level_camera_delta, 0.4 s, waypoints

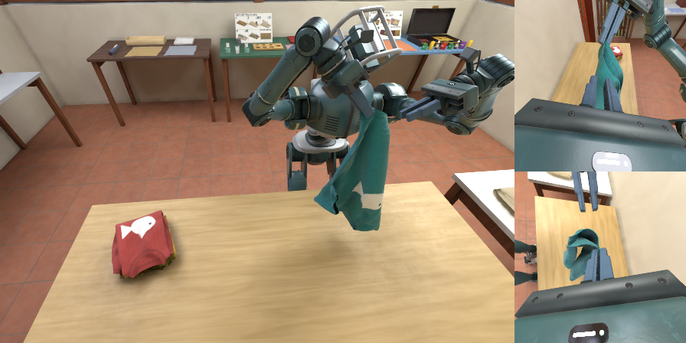R 260 284 500, 68 68 -28, 10 -47 -87, 3. L 372 300 512, -88 41 -22, -12 25 96, 14. Base. Camera 842, 0 70 72, 100 -1 0

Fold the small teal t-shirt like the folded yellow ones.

R500500500500500500501 L499500501500500500516 B500500500
